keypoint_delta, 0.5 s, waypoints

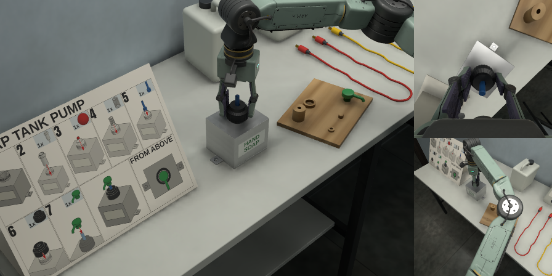R 55 874 1099, 0 100 0, 96 0 -27, 50. Camera 1001, -1 66 75, 100 2 0

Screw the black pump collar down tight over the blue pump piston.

R499501500550500541448501456
